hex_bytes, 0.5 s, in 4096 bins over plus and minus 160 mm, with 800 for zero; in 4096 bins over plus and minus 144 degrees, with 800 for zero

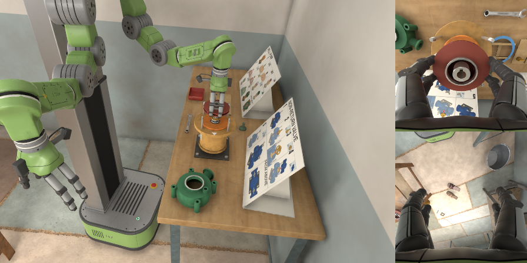R -328 532 419, 0 100 0, 92 0 -39, 126, tips 18 -74 147, 18 74 147, -18 74 147, -18 -74 147. L 108 604 933, -1 100 0, 10 0 99, 93, tips 19 56 147, 18 -53 147, -18 -54 147, -18 55 147. Base. Camera 836, 3 62 78, 100 -5 0

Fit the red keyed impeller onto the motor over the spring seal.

80080080080080080000080080080080080080080080080080080080080080998980080080061C8008008008008008008007F480C8007F480C800800800
